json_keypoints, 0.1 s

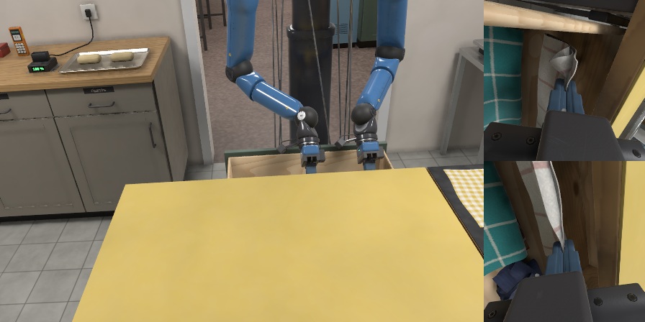R 404 -56 738, 71 1 -71, 71 0 71, 3. L 403 125 737, 70 0 -71, 71 -1 70, 4. Base. Camera 1492 -210 1547, -84 -4 -54, -1 100 -7
{"right": {"points": [319.3, -56.6, 823.0, 395.7, -55.7, 729.7, 412.3, -55.6, 746.2]}, "left": {"points": [318.5, 124.6, 822.1, 411.3, 124.9, 745.1, 394.5, 125.0, 728.5]}, "base": [0.0, 0.0, 0.000]}

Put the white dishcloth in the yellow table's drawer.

{"right": {"points": [319.4, -56.7, 814.8, 397.0, -56.6, 722.7, 411.1, -56.6, 736.8]}, "left": {"points": [318.5, 123.6, 813.9, 411.7, 123.9, 737.3, 394.1, 124.0, 719.9]}}
